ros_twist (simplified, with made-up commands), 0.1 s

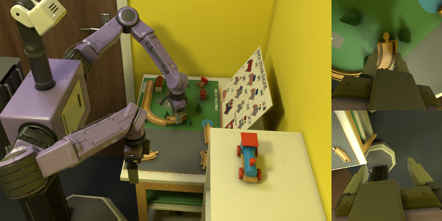R 383 -182 992, 0 0 -100, 0 -100 0, 94. L 473 306 778, 0 0 -100, 44 -90 0, 40. Base. Camera 562 -923 1882, -9 75 -65, 99 11 -1

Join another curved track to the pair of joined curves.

right_twist: {linear: {x: 0.000, y: 0.000, z: 0.000}, angular: {x: 0.00, y: 0.00, z: 0.00}}
right_gripper: {position: 0.094}
left_twist: {linear: {x: 0.000, y: 0.000, z: -0.016}, angular: {x: 0.00, y: 0.00, z: 0.00}}
left_gripper: {position: 0.028}
cmd_vel: {linear: {x: 0.000, y: 0.000}, angular: {z: 0.00}}
